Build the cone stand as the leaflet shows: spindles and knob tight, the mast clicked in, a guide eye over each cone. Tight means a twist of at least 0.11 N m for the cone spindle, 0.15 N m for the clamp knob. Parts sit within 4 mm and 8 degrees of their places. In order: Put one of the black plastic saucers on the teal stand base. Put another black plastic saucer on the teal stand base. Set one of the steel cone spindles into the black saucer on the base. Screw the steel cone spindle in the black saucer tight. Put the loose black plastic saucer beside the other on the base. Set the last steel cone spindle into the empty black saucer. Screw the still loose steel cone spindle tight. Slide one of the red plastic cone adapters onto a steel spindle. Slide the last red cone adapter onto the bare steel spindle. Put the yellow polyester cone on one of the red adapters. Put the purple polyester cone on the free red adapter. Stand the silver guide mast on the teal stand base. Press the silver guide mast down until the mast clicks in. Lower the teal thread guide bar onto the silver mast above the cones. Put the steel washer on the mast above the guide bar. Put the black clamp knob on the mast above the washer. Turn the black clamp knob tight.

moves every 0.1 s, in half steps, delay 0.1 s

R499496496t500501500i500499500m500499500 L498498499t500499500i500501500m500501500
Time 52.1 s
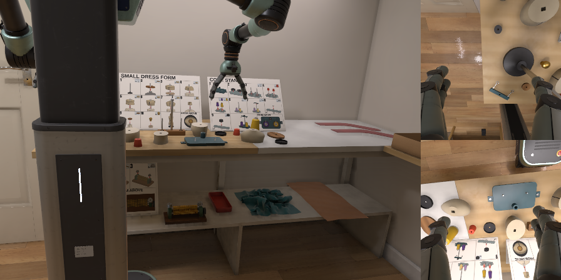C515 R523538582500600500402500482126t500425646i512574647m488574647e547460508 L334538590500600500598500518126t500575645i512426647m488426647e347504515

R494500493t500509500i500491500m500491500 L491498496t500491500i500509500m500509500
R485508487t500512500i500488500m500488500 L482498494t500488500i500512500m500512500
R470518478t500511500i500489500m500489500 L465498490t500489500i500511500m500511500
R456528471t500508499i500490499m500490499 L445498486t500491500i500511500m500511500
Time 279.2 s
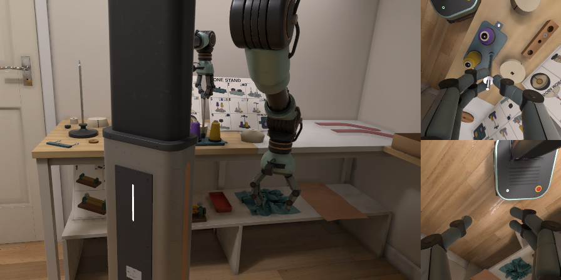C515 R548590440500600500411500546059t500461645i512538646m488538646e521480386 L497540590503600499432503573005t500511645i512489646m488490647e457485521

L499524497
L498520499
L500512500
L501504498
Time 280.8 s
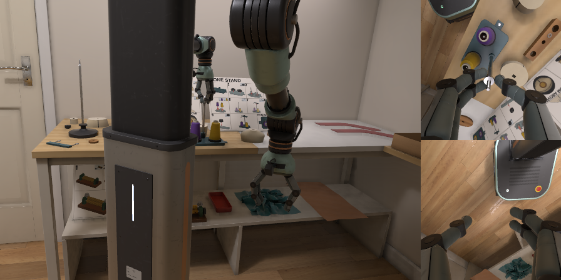C515 R548590440500600500411500546059t500461645i512538646m488538646e521480386 L497546590503600499432503573015t500516645i512485647m488485647e457485521

Li500492500m500492500
Li500496500
hold
L499498497
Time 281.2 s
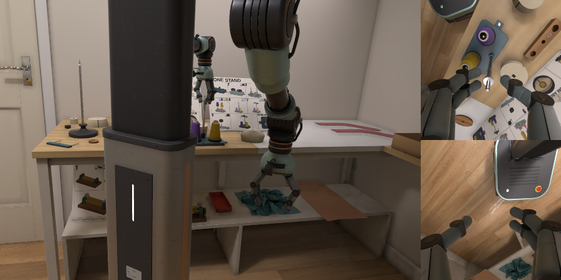C515 R548590440500600500411500546059t500461645i512538646m488538646e521480386 L497545590503600499432503573030t500524645i512477647m488477647e457485521

hold
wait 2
L501508496501500503500
L502520494503500505500
L504534495503500505500
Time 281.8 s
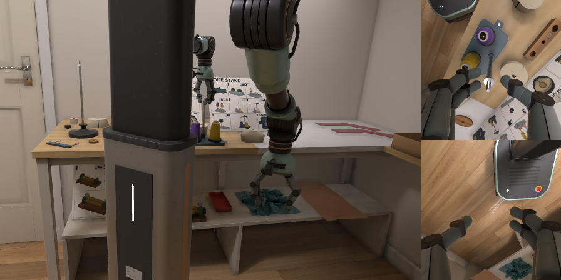C515 R548590440500600500411500546059t500461645i512538646m488538646e521480386 L497547590502600499432502573030t500524645i512477647m488477647e458485520

L502546494
L501556498501500503500
L499558497
L499540497
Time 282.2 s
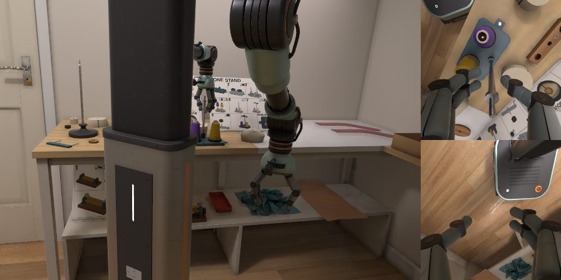C515 R548590440500600500411500546059t500461645i512538646m488538646e521480386 L497558589499600500432499573030t500524645i512477647m488477647e460484522

L499524497
L499516497
L499514497
L497514497
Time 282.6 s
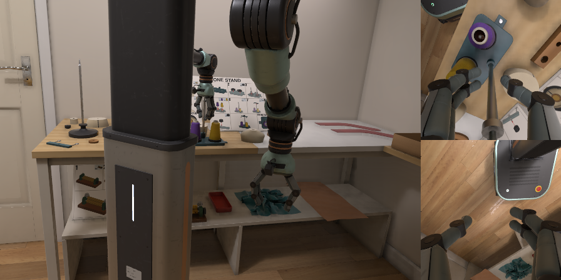C515 R548590439500600500411500546059t500461645i512538646m488538646e521480386 L498563590500600501432499573030t500524645i512477647m488477647e460483523

L497518497
hold
hold
hold
L496504494t500498500i500501500m500502500
